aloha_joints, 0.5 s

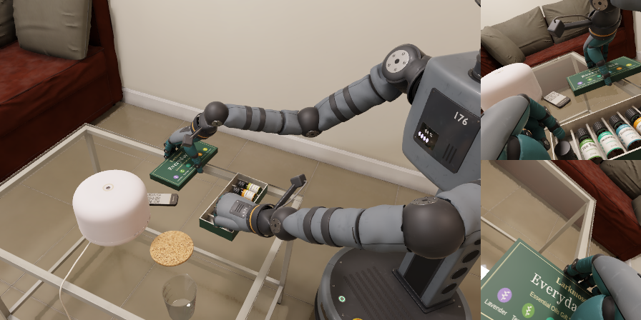R joints 33 27 -1 69 -1 -76 40, 535 -426 15, -2 0 -100, 65 -76 -1, 94, tips 15 -9 124, 21 100 125, 4 100 126, -13 101 122, -28 96 106. L joints 90 6 -128 74 77 4 48, 487 -148 62, -7 -44 -89, -66 69 -29, 20, tips 15 -23 124, 15 -72 125, 6 -43 74, -10 -40 66, -21 -39 59. Torso joints 450. Camera 711 427 739, -30 -71 -63, -94 35 4
[1.573, 0.111, -2.226, 1.296, 1.339, 0.065, 0.838, 0.21, 0.015, -0.023, 0.124, 0.015, -0.072, 0.125, 0.006, -0.043, 0.074, -0.010, -0.040, 0.066, -0.021, -0.039, 0.059, 0.580, 0.471, -0.012, 1.209, -0.009, -1.330, 0.695, 0.98, 0.015, -0.009, 0.124, 0.021, 0.100, 0.125, 0.004, 0.100, 0.126, -0.013, 0.101, 0.122, -0.028, 0.096, 0.106, 0.450]

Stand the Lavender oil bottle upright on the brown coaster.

[1.654, -0.106, -2.560, 0.972, 0.641, 0.501, 2.005, 0.21, 0.014, -0.023, 0.124, 0.015, -0.072, 0.125, 0.006, -0.044, 0.074, -0.010, -0.040, 0.066, -0.021, -0.039, 0.059, 0.580, 0.471, -0.011, 1.206, -0.008, -1.330, 0.695, 0.83, 0.014, 0.018, 0.127, 0.021, 0.085, 0.127, 0.004, 0.090, 0.127, -0.012, 0.097, 0.122, -0.028, 0.096, 0.107, 0.450]
